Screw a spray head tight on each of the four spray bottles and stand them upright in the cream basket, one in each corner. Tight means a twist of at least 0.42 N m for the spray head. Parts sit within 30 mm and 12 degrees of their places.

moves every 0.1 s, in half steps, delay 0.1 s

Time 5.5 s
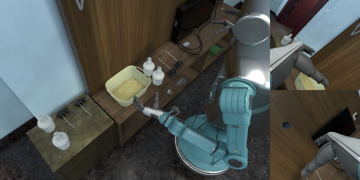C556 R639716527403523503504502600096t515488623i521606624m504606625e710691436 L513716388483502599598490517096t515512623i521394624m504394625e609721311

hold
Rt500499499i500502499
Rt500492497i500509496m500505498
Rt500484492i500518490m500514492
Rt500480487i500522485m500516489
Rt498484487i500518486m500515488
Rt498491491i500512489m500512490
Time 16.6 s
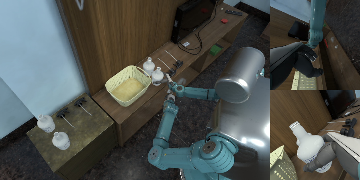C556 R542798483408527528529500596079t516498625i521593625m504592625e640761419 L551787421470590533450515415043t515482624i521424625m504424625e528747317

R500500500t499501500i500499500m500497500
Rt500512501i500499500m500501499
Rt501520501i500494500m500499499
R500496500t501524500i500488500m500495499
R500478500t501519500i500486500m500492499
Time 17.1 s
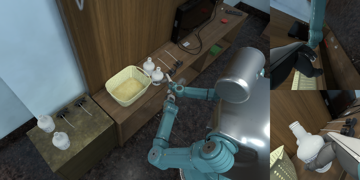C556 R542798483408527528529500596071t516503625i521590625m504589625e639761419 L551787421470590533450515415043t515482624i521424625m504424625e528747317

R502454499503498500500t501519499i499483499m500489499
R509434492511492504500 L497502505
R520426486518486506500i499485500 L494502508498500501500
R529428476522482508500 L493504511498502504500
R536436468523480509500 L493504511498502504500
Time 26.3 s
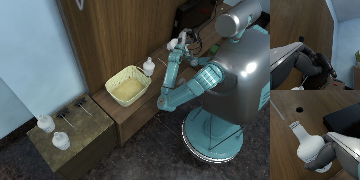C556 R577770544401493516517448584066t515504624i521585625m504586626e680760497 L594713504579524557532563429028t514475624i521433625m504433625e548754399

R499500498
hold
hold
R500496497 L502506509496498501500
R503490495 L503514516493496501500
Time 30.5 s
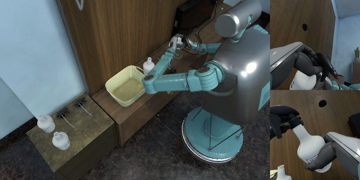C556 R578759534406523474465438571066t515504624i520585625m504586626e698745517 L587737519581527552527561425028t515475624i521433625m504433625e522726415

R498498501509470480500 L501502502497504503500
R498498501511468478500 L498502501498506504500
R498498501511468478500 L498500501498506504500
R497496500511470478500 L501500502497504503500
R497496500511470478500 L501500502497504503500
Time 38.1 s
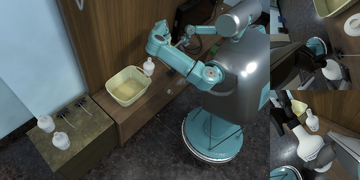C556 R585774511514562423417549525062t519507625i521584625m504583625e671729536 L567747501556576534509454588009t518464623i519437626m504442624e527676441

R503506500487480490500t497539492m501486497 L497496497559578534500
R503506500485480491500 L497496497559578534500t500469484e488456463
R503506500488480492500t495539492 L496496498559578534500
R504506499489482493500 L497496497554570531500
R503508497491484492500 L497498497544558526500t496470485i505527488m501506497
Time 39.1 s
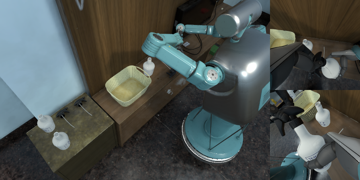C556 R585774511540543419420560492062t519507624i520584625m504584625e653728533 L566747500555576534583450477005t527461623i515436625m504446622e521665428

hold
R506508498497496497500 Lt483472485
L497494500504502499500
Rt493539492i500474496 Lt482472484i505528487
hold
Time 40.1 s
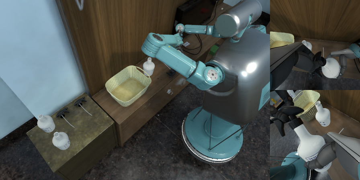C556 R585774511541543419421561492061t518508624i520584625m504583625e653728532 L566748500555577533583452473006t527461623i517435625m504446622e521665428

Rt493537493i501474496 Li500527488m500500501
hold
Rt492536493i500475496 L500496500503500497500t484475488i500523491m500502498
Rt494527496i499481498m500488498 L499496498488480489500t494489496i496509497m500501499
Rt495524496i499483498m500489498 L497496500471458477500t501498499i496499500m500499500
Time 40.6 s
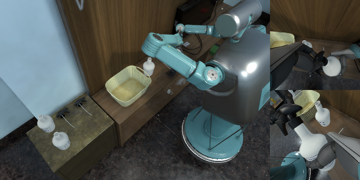C556 R585774511541543419421561493054t514512624i522581624m505582625e653728532 L566747500555577534584452475008t527465624i524436625m505447622e521665428

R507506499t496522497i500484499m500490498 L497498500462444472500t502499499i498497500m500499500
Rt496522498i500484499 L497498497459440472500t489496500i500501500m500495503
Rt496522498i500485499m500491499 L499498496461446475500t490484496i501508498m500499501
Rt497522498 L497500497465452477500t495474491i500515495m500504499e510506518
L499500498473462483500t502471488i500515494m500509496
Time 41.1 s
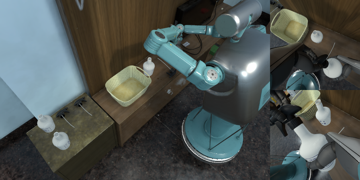C556 R585774511542542420422562491056t513510624i522581625m504581625e652728532 L566747500555576534571435529014t519469625i521438625m505441625e524666434

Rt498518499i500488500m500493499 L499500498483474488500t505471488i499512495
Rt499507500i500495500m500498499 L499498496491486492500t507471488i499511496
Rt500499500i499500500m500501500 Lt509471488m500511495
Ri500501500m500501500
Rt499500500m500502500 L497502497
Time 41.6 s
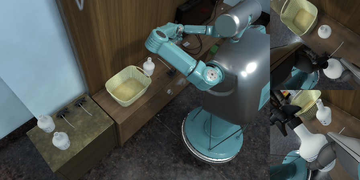C556 R586774510543542420422562490061t514507624i522584625m504582625e652728532 L566747500556576534558435549013t516468625i521440624m504440625e526667436

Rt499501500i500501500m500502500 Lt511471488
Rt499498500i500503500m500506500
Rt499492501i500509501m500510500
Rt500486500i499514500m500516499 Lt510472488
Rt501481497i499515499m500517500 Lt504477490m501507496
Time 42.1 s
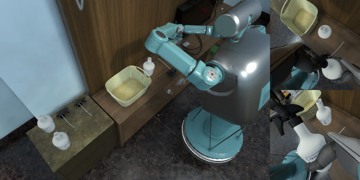C556 R586775511543542420422562490074t514501624i522591625m504589625e652728532 L566747500556576534558435549010t523465624i520437625m504443624e525667436

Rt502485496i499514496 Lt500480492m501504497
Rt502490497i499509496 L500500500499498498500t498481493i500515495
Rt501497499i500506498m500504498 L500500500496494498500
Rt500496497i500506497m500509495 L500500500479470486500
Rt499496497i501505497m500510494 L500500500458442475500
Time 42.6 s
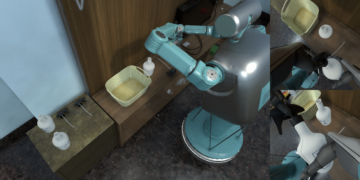C556 R586775511543542420422561490096t516481620i521612621m504607625e653728532 L566747500556576534556435552008t528464624i520437625m505445623e525667436

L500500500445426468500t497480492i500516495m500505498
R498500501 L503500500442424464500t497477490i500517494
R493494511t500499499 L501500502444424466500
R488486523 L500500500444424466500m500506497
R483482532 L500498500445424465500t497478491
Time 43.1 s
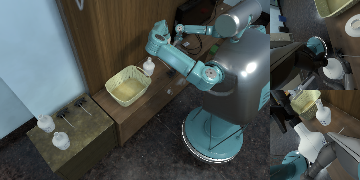C556 R585774512543542420422561490096t515477618i521617618m504617619e652728532 L566747500555576534491464593008t528463624i520436625m504445623e527678442

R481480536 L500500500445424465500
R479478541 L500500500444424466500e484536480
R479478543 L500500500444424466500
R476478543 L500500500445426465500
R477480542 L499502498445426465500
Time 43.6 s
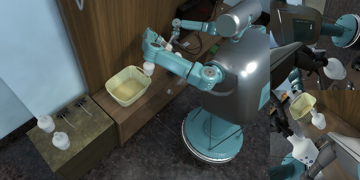C556 R580769522542542420422561490096t515477617i521617618m504617619e641721531 L566747500555576534428523565008t528463624i520436625m504445623e523689438

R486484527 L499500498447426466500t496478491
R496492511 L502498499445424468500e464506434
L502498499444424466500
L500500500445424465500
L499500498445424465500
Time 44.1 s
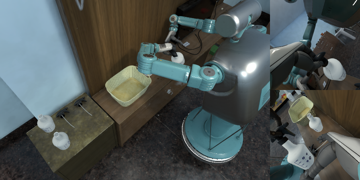C556 R577766528543542420422561490096t515477617i521617618m504617619e630714527 L566747500555576534423563485008t527463624i520436625m504445623e514693421

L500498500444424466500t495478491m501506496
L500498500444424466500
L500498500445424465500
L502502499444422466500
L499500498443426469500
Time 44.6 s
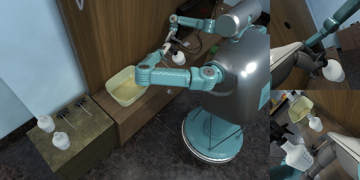C556 R577766528543542420422561490096t515477617i521617618m504617619e630714527 L566747500556575534482552416008t527463624i519436625m505445623e510695404

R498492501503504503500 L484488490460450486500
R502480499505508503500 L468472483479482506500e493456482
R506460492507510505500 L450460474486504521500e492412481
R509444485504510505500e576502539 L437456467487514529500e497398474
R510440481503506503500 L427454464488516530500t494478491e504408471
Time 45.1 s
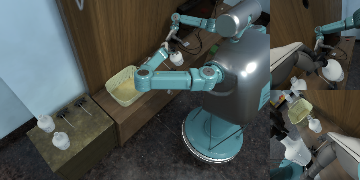C556 R577761527538546420420560496096t515477617i521617618m504617619e641717533 L560742496549582529517523404008t527463624i519436625m505445623e509691396

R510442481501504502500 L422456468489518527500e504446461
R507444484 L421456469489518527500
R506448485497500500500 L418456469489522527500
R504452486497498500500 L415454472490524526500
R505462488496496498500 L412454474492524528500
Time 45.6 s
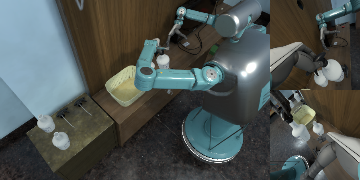C556 R579746522534547419419559500096t515477617i521617618m504617619e651714539 L538731487529595513497514401008t526464624i520436625m505445623e510678387

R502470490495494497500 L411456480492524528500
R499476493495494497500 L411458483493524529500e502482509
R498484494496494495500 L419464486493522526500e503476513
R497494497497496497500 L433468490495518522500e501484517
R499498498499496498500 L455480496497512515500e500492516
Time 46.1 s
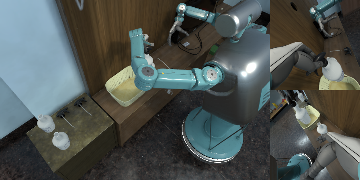C556 R580738520539543419421561494096t515477617i521617618m504617619e649711539 L514719480507600502473504404008t526464624i520436625m505445623e510674386

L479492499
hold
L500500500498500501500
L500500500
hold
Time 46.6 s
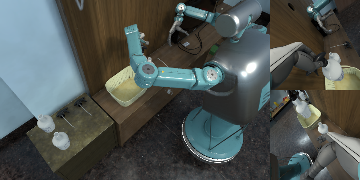C556 R580738520541543419421561492096t515477617i521617618m504617619e648711539 L508717480500600500467500405008t526464624i520436625m505445623e510673388

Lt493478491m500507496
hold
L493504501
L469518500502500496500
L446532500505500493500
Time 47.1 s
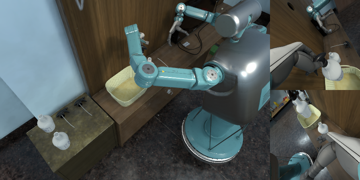C556 R580738520541543419421561492096t515477617i521617618m504617619e648711539 L507717480500600500468500405009t525464624i520437625m504445623e510673388

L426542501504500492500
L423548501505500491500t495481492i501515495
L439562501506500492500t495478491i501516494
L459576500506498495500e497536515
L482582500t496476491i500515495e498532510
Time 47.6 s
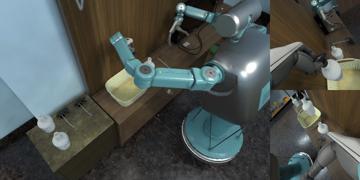C556 R580738520541543419421561493096t515477617i521617618m504617619e648711539 L491729480508600504468507406009t524465624i521437625m504445623e509682393

L496582501t496477491e499534506
L500580500500500500500t496483494i499510497m501506496e501534507
L500576500e502532509
L500566500t497483494m500506497e502528509
L500554500
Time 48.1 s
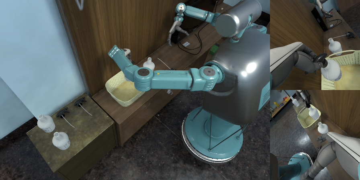C556 R580738520541543419421561492096t515477617i521617618m504617619e648711539 L488751480509599506468508406010t524465624i520437625m505444622e509691396

L500542500
L500532500
L500526500
L500520500
L500510500
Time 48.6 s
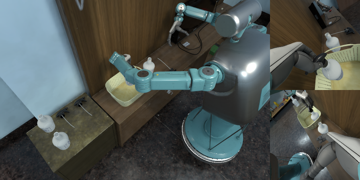C556 R580738520541543419421561492096t515477617i521617618m504617619e648711539 L488762480509599506468508406010t524465624i520437625m503444623e509697398

Lt498489497i500507499m501504498
Lt500498500i500502500m500501500
L500500500t500501500i500499500m500499500
Lt500501500m500499500
Lt499502500i500498500m500498500
Lt499502500i500498500m500497500
Lt497508500i500493500m500492501
Lt495513500i500488500m500486501
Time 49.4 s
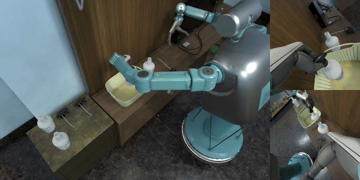C556 R580738520541543419421561492096t515477617i521617618m504617619e648711539 L488763480509599506468508405016t524468625i520434625m504441623e509697398

Lt494516500i501485500m500483501
Lt495511500m500487501
Lt496506500i501496500
Li500501500
Rt500504502i500496502m500497502 L500492500t498497499i500503500m501502500
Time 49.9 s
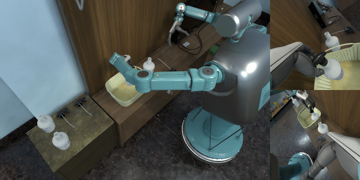C556 R580738520541543419421561492096t515477617i521617618m504617619e648711539 L488763480509599506468508405050t517485625i521418625m504422625e509697398

R498502501i500495502m500499500 L500466500i500505500
R493510501498502501500t500512504i499490504m500496501 L506446498501502502500t500495500i500502500m500501500
R474538500498512507500t500501500i500498501m500499500 L532450495508510506500t501488498i500506499m500503499
R456564500499522514500t500507502i500495502m500496501 L562470493513518513500t500498500i500503500m500501500e498478450
R456566500500526518500t500514504i500490503m500494502 L589490495514520514500t500503500i500501500e501484448
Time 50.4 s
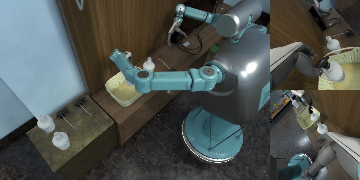C556 R577741520537543418420560495096t515485620i521609622m504614620e647713538 L491754479507599508465510407040t516479624i521423625m504424625e509693393

R463556502500530518500t500496499i500504499m500500501 L604506498514518514500e503492456
R471550503501532520500 L611516502513516513500e503496472
R476544502501534520500i500508497 L610522505510514512500
R480540504500534518500 L608528509509512511500
R480536504500532518500 L607530513508512509500
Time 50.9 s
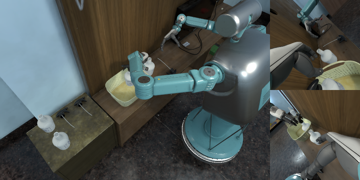C556 R567757520506546412412545518096t515482620i521612621m504613621e654724535 L517756480495598519450514415042t515481624i521425625m504424625e509691384

R481534502501530520500 L602534514508512509500
R483534501500530518500 L599536517506510511500
R484532503500532518500 L599540520506510511500e501548543
R483534501501532520500e536534481 L599542523509510511500
R483534501501532520500 L596546525507508512500
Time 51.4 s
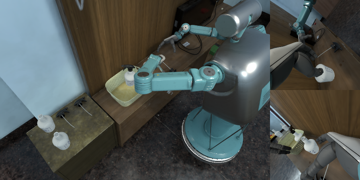C556 R560766521472544415415530543096t515481619i521613620m504613621e664735531 L545765485488596526440514422042t515481624i521425625m504424625e509695393

R483534501501532520500 L594544529507508512500
R481536502500532518500 L591550532509508514500
R480536504501532520500 L589554533509508514500
R477540506502534519500 L586558536508510516500
R475546505504532517500 L579558536508512519500
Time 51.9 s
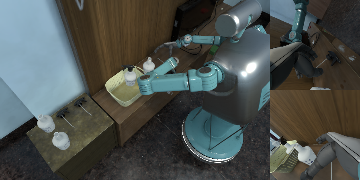C556 R554775522441536428427515567096t515481619i521613620m504613621e670744523 L569778493479592533432511427042t515481624i521425625m504424625e516718408

R472546507507526515500 L558554533507510518500
R474544506508518509500 L536544525504508515500e536530538
R483528504504510505500 L516526513e518512522
hold
hold
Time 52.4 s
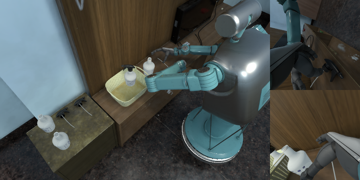C556 R547785524424532443441504581096t515481619i521613620m504613621e664753510 L582790501470587539426505433042t515481624i521425625m504424625e527730420

hold
L495518509501500502500
L488538517
L483550524
L482550525
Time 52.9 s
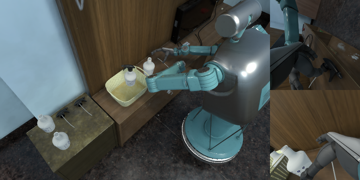C556 R547785524424532443441504581096t515481619i521613620m504613621e664753510 L581794503469586540426505433042t515481624i521425625m504424625e528731420

L484546521
L486538517t500498500i500502500m500502500
L490524510t500496500i500504500m500505500
L498512504i500504500
Lt500496500i500504500m500505500
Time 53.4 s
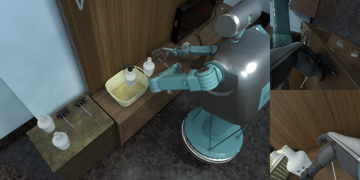C556 R547785524424532443441504581096t515481619i521613620m504613621e664753510 L577805508469586540426505433039t516480624i521426625m504426625e532735422

Li500504500m500505500
L498500501t500497500i500504500m500505500
Lt500502500i500504500m500499500
L500496500i500505500
L500474497t500496499i500502499m500502499
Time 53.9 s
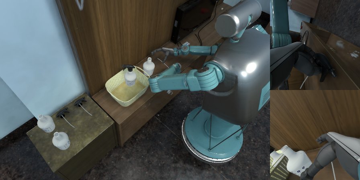C556 R547785524424532443441504581096t515481619i521613620m504613621e664753510 L577805508469586540426505433031t516478624i521431625m504431625e532735422

L502452496499500496500t501486497i500505498m500506498
L513450487495496484500t501478495i500509497m500508498
L525462474491490474500t501485497i500507498m500505499e481482490
L536468462490488469500t501487497i499508498e487496477
L546470455491488466500e492510465
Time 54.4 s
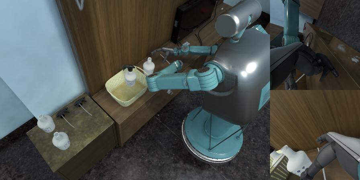C556 R547785524424532443441504581096t515481619i521613620m504613621e664753510 L580796505477591536429510430028t516475624i521432625m504432625e528730421

L552466450495488465500e496520454
L551458448498488466500
L544446456501488466500
L537436467501490466500
L526422481503490466500t500486497i500509498m500506498
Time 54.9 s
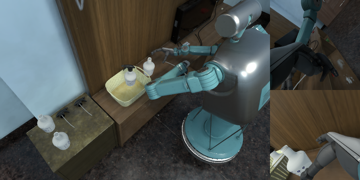C556 R547785524424532443441504581096t515481619i521613620m504613621e664753510 L594785492503595531443528422028t516475624i521432625m504432625e527734409

L512410495507490468500t500484496i500510498
L496406511509492470500t501482495i500512497m500507497
L485406523508496472500t501481495
L475408533508496478500
R499502498 L470410540508496481500e473454517
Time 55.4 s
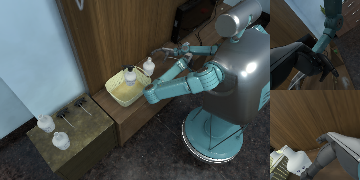C556 R547785524424532443441504581096t515481619i521613620m504613621e664753510 L597761493528588538460546421028t515475624i521433625m504433625e523731403

R490512482501504502500 L467414542509498482500t500487497i500508498m501505499e472448520
R482524466503510503500 L464416545507498484500e475446520
R475530453503514503500 L461418547509498485500e478444521
R469530453505514503500 L461422547509498485500t501487497
R463530455504510502500 L463434543507498489500
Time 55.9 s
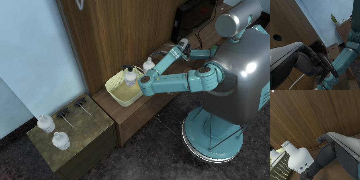C556 R544789518420531448446502584096t515481619i521613620m504613621e661756503 L588738504540580545470558424028t515476624i521433625m505432625e516717408

R456530459501508502500t500503502i500497502m500498502 L469446535505500491500
R450526464t500509504i500491504m500492504e427494433 L484468521503500495500
R448524468t500512505i500487505m500488504e426480457
R451518475t500511503i500488503m500488502e429472473
R457516476t500509501m500489500e435470481
